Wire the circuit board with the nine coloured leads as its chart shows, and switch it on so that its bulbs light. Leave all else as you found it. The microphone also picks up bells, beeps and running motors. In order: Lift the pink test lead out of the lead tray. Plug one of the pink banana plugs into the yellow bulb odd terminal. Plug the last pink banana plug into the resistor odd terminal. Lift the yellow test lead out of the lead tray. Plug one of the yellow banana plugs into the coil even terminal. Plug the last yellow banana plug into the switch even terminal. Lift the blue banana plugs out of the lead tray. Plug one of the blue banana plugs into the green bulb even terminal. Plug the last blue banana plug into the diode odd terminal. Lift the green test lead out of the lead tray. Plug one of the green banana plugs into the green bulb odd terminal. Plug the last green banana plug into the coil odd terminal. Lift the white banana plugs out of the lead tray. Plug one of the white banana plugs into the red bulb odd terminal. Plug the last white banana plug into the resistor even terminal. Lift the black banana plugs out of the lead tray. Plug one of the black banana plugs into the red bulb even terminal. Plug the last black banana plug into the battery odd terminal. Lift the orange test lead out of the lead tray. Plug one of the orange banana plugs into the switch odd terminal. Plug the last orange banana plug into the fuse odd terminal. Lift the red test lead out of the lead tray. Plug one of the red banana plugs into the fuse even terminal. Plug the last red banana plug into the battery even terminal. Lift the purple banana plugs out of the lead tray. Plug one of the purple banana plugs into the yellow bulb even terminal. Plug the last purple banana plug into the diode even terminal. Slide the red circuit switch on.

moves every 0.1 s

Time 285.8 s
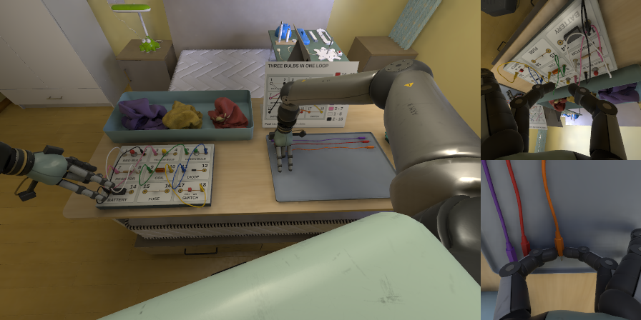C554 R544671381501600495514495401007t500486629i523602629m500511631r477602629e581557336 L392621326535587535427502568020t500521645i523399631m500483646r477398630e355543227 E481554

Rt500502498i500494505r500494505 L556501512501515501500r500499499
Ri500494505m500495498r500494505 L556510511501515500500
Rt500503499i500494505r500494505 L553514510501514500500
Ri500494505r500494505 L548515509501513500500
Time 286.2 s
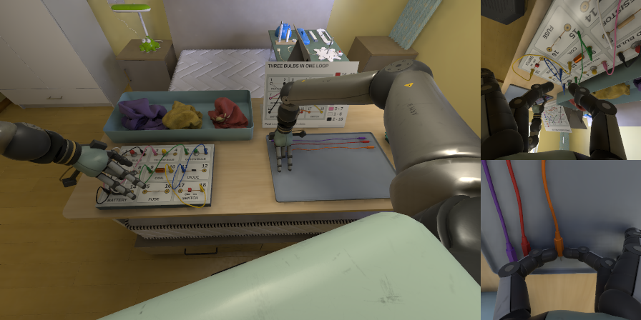C554 R544671381501600495514495401006t500486628i523596634m500510630r477597634e581557335 L416624330541587528443500582023t500521645i523399630m500481647r477397629e358541242 E481554

Ri500493505r500493505 L537512507501510499500e511501531
Ri500494504r500493505 L525508505501507499500
L512504501
Rt500503499i500495503m500495498r500495503
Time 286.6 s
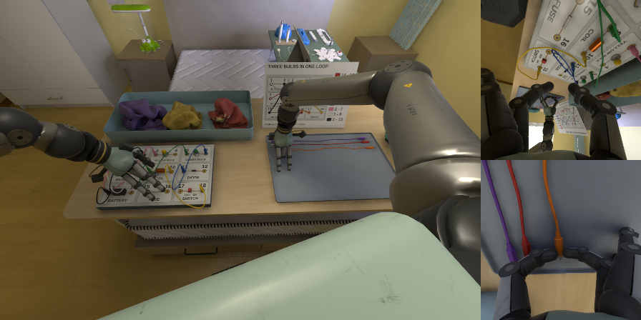C554 R544672381501600495514495401005t500487628i523591638m500509630r477591638e581557335 L427629333544587524453500588023t500521645i523399630m500481647r477397629e361542251 E481554

L500499499
Ri500495503r500497502
Ri500495503r500496502
L500499500
R500499500
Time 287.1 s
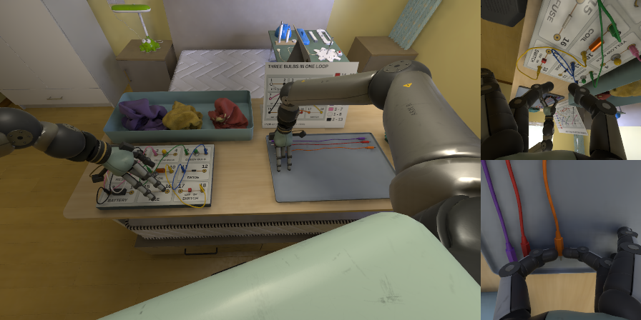C554 R544671381501600494514494401005t500487629i523590639m500509630r477589639e581557336 L427629333544586524453500588023t500521645i523399630m500481647r477397629e361542252 E481554

R500496500i500495503r500494503
R500490500501501501500
R499482499500505502500i500496502m500495497r500495503
R498474498498511505500
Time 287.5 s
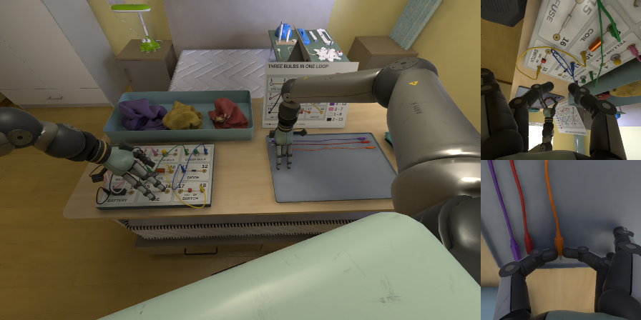C554 R543668381499600495511495401005t500487629i523585642m500509631r477584642e583555335 L427629333544586524453500588023t500521645i523399630m500481647r477397629e361542251 E481554

R496467497497519508500i500497501
R494460497494526511500
R492455498491530513500
R492454497489532513500
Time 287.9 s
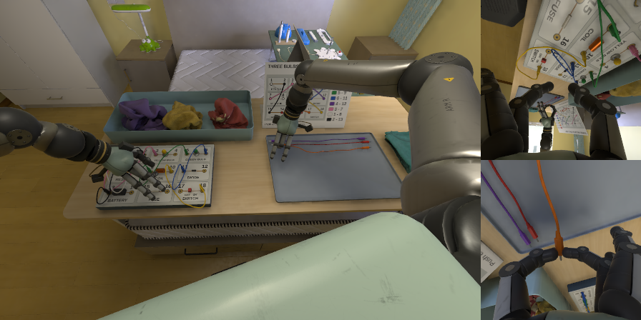C554 R540652380482598490477486404005t500487629i523582643m500509630r477582643e593551331 L427629333544586524453500588023t500521645i523399630m500481647r477397629e361542251 E481554

R491454496487532513500
R491453497485532513500e515493490
R491453497483531513500
R491454497481529512500
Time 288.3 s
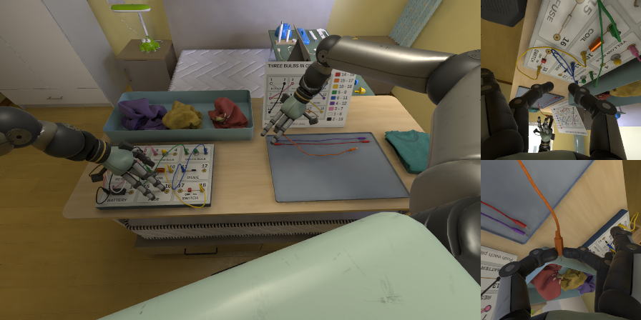C554 R536634379461591486444464425005t500487629i523582643m500509630r477582643e601548325 L427628333544586524453500588023t500521645i523399630m500481647r477397629e361542251 E481554

R491457496480527511500
R491458496479526510500
R489457495477525510500
R486455493475525510500
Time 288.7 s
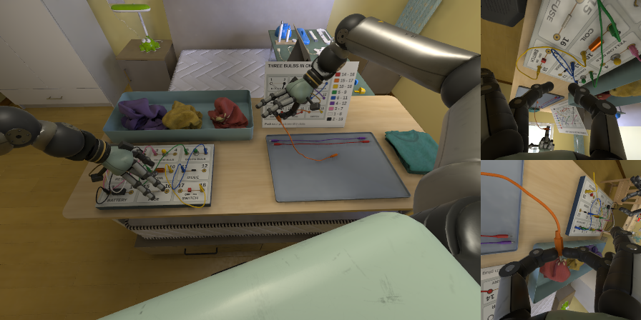C554 R531612378437576481429435474005t500487629i523582643m500509630r477582643e606548322 L427628333544586524453500588023t500521645i523399630m500481647r477397629e361542251 E481554

R482456489473524510500
R479456487471522510500
R478457486470520509500
R477457486469518509500
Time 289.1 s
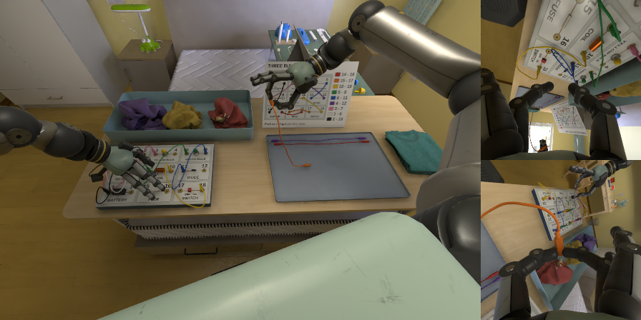C554 R522593374421557477439425527005t500487629i523582643m500509630r477582643e610551319 L427628333544586524453500588023t500521645i523399630m500481647r477397629e361542251 E481554

R478459486469516509500e508510494
R478460486469515509500
R478458486467514509500
R477457486465512509500
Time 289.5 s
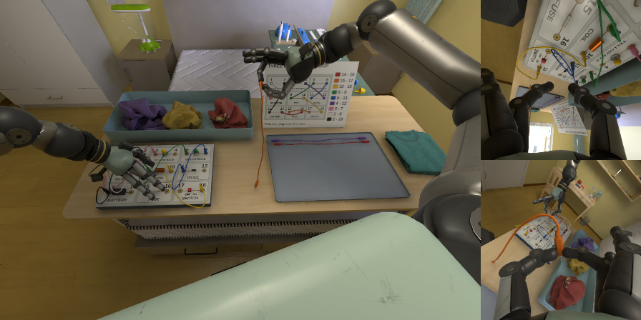C554 R511575368409534476459442571005t500487629i523582643m500509630r477582643e614557315 L427628333544586524453500588023t500521645i523399630m500481647r477397629e361542251 E481554

R476456486464510509500
R475458486465507508500
R474459486466505508500
R468465486471504507500
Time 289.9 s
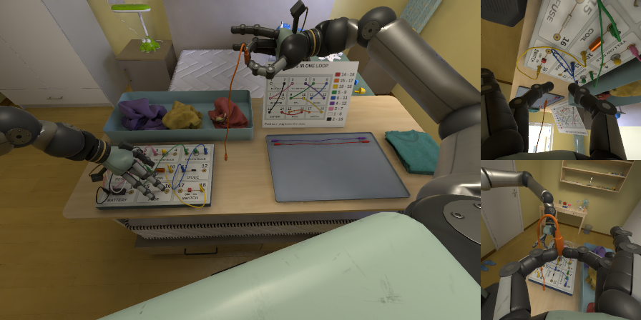C554 R500556363404510475473482595005t500487629i523582643m500509630r477582643e613567314 L427628333544586524453500588023t500521645i523399630m500481647r477397629e361542252 E481554

R461474487480502505500e481521511
R454481487489501504500e475515517
R450487488
R448491488
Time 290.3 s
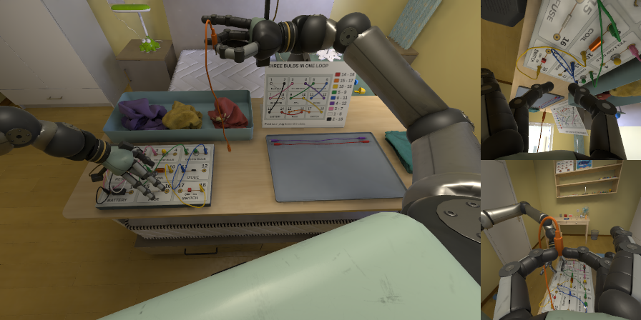C554 R482547358403500476476500597005t500487629i523582643m500509630r477582643e603574321 L427628333544586524453500588023t500521645i523399630m500481647r477397629e361542252 E481554

R445491488
R446491488
R448492488
R459495490e469498514
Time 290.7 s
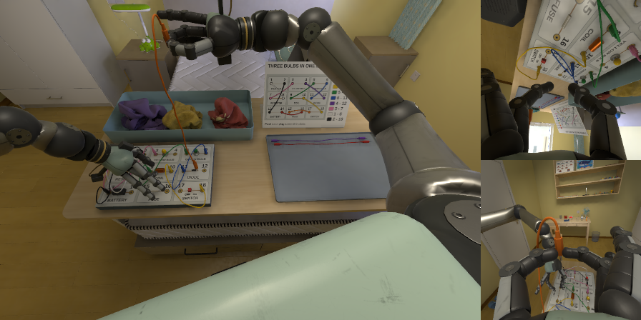C554 R458544354403500475475500597005t500487629i523582643m500509630r477582643e587575330 L427628333544586524453500588023t500521645i523399630m500481647r477397629e361542251 E481554

R474498493
R488501496
R497503498
R501504499
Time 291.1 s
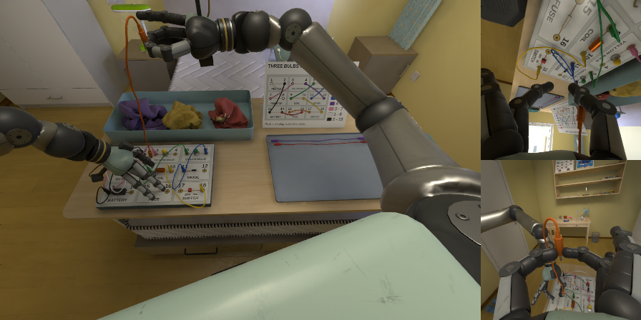C554 R451544352403500476476500597005t500487629i523582643m500509630r477582643e581575332 L427628333544586524453500588023t500521645i523399630m500481647r477397629e362542251 E481554

R502504499
R501504499
R501503499
R501504498
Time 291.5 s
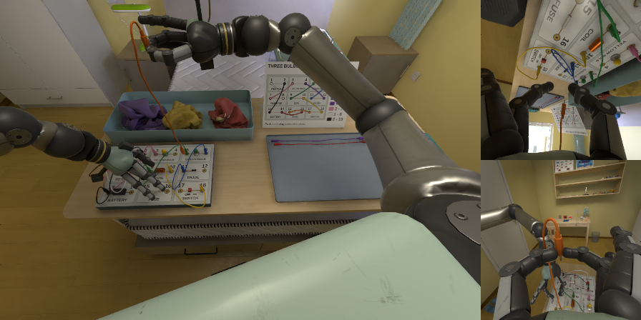C554 R451546352403500476476500597005t500487629i523582643m500509630r477582643e582576332 L427628333544586524453500588023t500521645i523399630m500481647r477397629e361542251 E481554

R501504498
R501504499
R501503499
R501503499
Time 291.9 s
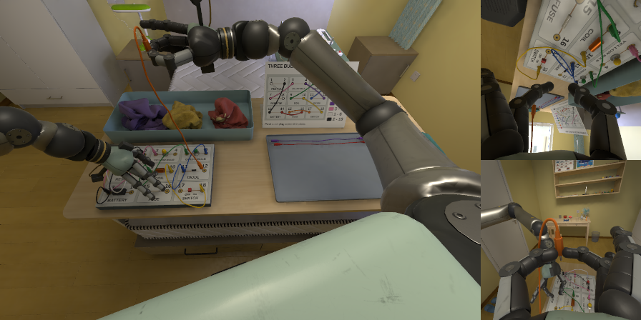C554 R451548352403500476476500597005t500487629i523582643m500509630r477582643e582577331 L427628333544586524453500588023t500521645i523399630m500481647r477397629e361542251 E481554

R500503499
R500503499
R501502498
R501501498
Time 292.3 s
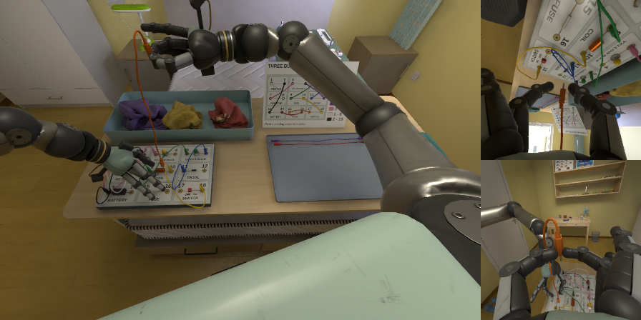C554 R451550352403500476476500597005t500487629i523582643m500509630r477582643e582578331 L427628333544586524453500588023t500521645i523399630m500481647r477397629e361542251 E481554

hold
hold
R501499499
hold
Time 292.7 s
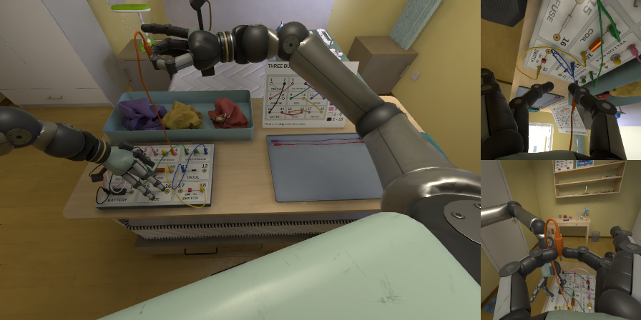C554 R451550352403500476476500597005t500487629i523582643m500509630r477582643e582578331 L427628333544586524453500588023t500521645i523399630m500481647r477397629e361542251 E481554

hold
hold
hold
hold
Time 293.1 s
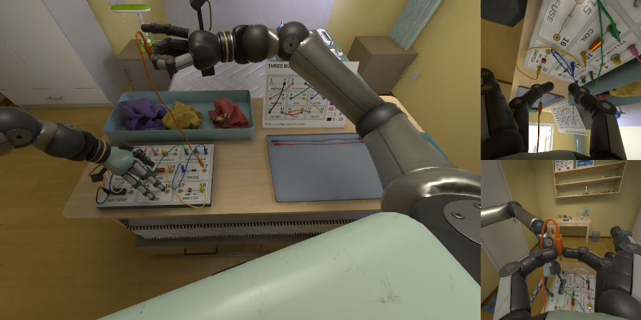C554 R451550352403500476476500597005t500487629i523582643m500509630r477582643e582578331 L427628333544586524453500588023t500521645i523399630m500481647r477397629e361542251 E481554

hold
hold
hold
hold
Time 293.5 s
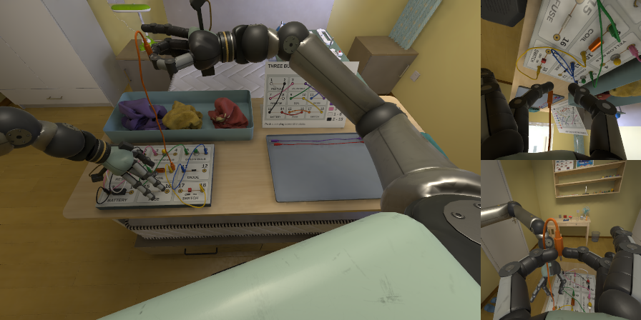C554 R451550352403500476476500597005t500487629i523582643m500509630r477582643e582578331 L427628333544586524453500588023t500521645i523399630m500481647r477397629e361542251 E481554

hold
hold
hold
hold
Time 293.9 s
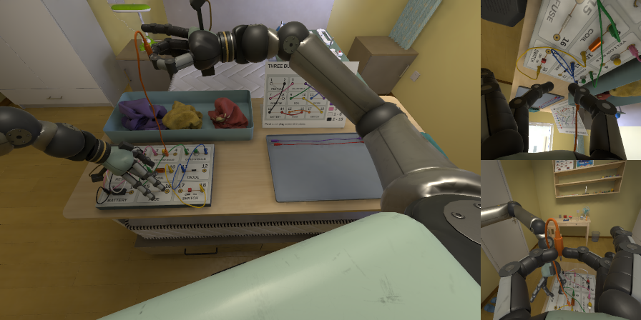C554 R451550352403500476476500597005t500487629i523582643m500509630r477582643e582578331 L427628333544586524453500588023t500521645i523399630m500481647r477397629e361542251 E481554

hold
hold
hold
hold
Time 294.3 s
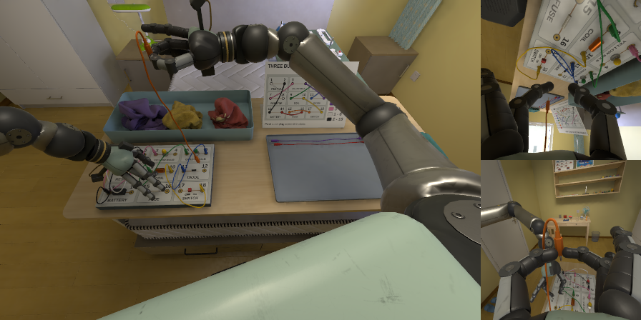C554 R451550352403500476476500597005t500487629i523582643m500509630r477582643e582578331 L427628333544586524453500588023t500521645i523399630m500481647r477397629e361542251 E481554

hold
hold
hold
hold
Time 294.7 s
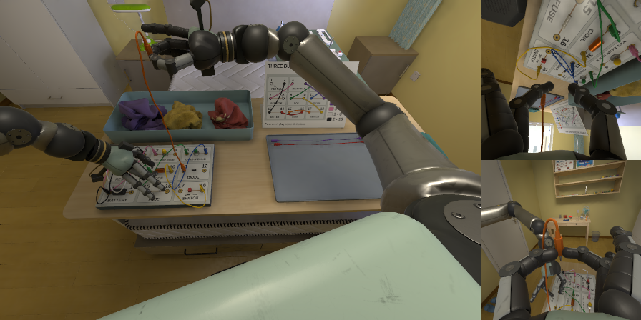C554 R451550352403500476476500597005t500487629i523582643m500509630r477582643e582578331 L427628333544586524453500588023t500521645i523399630m500481647r477397629e361542251 E481554

hold
hold
hold
hold
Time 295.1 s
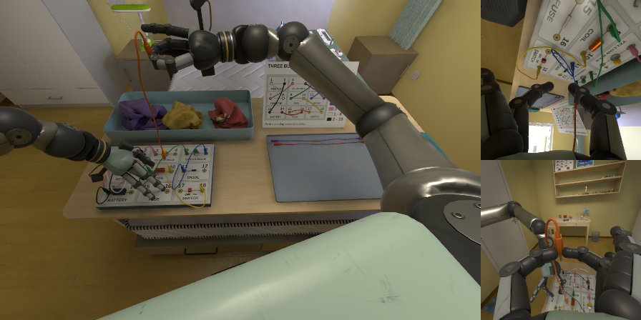C554 R451550352403500476476500597005t500487629i523582643m500509630r477582643e582578331 L427628333544586524453500588023t500521645i523399630m500481647r477397629e361542251 E481554

hold
hold
hold
hold
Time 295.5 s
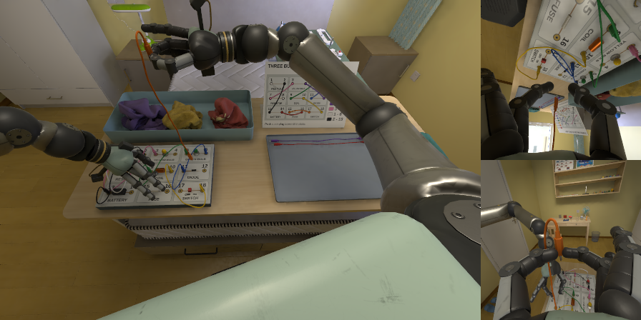C554 R451550352403500476476500597005t500487629i523582643m500509630r477582643e582578331 L427628333544586524453500588023t500521645i523399630m500481647r477397629e361542251 E481554

hold
hold
hold
hold
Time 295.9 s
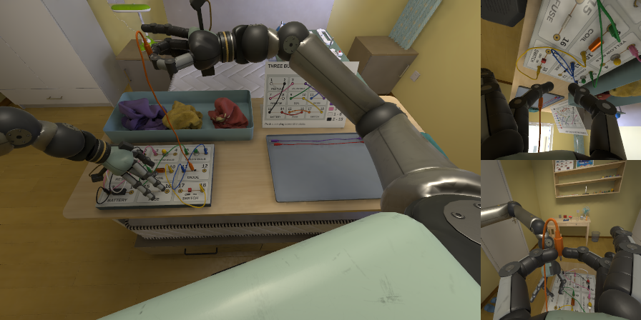C554 R451550352403500476476500597005t500487629i523582643m500509630r477582643e582578331 L427628333544586524453500588023t500521645i523399630m500481647r477397629e361542251 E481554

hold
hold
hold
hold
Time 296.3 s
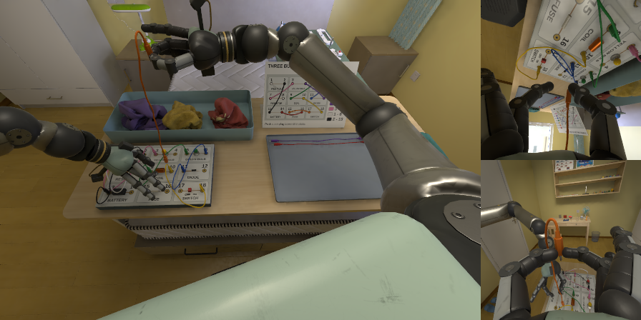C554 R451550352403500476476500597005t500487629i523582643m500509630r477582643e582578331 L427628333544586524453500588023t500521645i523399630m500481647r477397629e361542251 E481554

hold
hold
hold
hold
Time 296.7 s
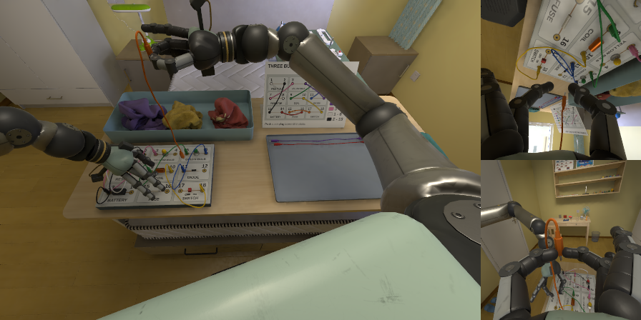C554 R451550352403500476476500597005t500487629i523582643m500509630r477582643e582578331 L427628333544586524453500588023t500521645i523399630m500481647r477397629e361542251 E481554

hold
hold
hold
hold
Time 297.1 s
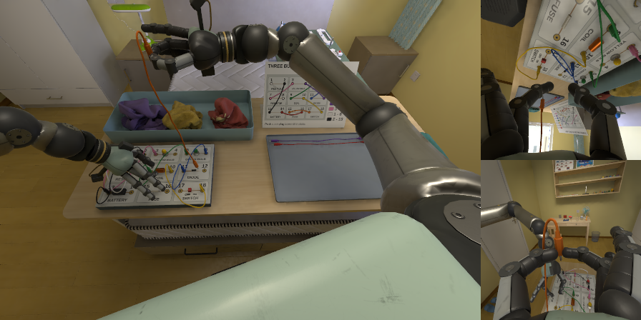C554 R451550352403500476476500597005t500487629i523582643m500509630r477582643e582578331 L427628333544586524453500588023t500521645i523399630m500481647r477397629e361542251 E481554

hold
hold
hold
hold
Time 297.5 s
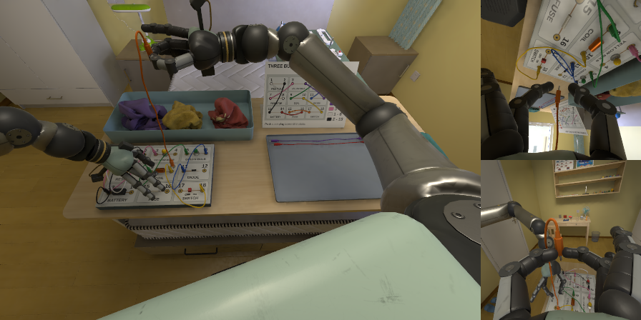C554 R451550352403500476476500597005t500487629i523582643m500509630r477582643e582578331 L427628333544586524453500588023t500521645i523399630m500481647r477397629e361542251 E481554

hold
hold
hold
hold
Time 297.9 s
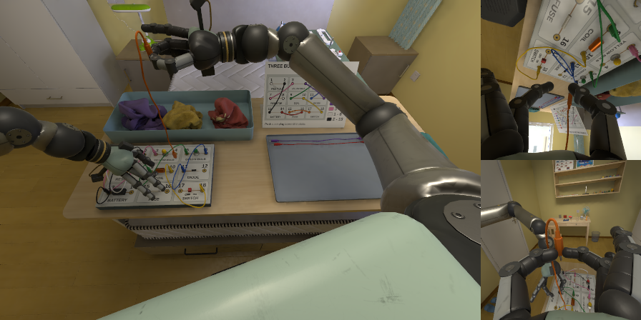C554 R451550352403500476476500597005t500487629i523582643m500509630r477582643e582578331 L427628333544586524453500588023t500521645i523399630m500481647r477397629e361542251 E481554

hold
hold
hold
hold
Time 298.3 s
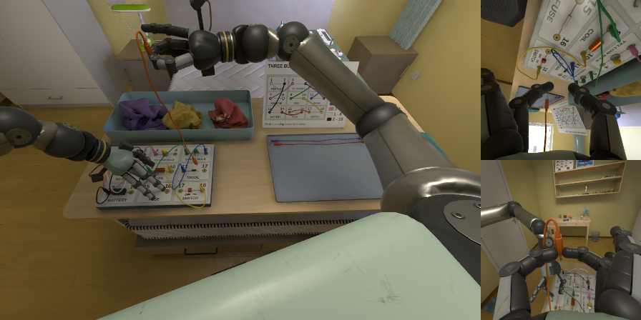C554 R451550352403500476476500597005t500487629i523582643m500509630r477582643e582578331 L427628333544586524453500588023t500521645i523399630m500481647r477397629e361542251 E481554

hold
hold
hold
hold
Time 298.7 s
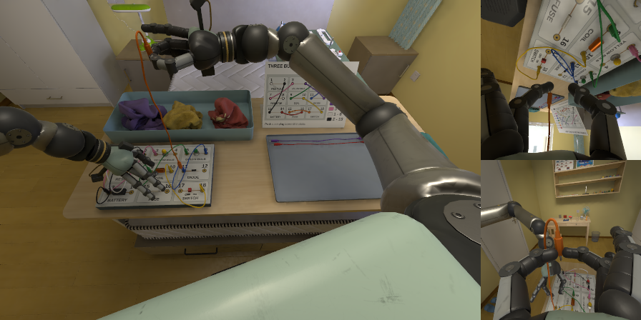C554 R451550352403500476476500597005t500487629i523582643m500509630r477582643e582578331 L427628333544586524453500588023t500521645i523399630m500481647r477397629e361542251 E481554

hold
hold
hold
hold
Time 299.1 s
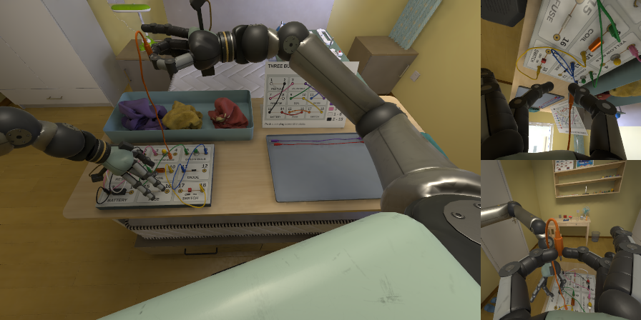C554 R451550352403500476476500597005t500487629i523582643m500509630r477582643e582578331 L427628333544586524453500588023t500521645i523399630m500481647r477397629e361542251 E481554

hold
hold
hold
hold
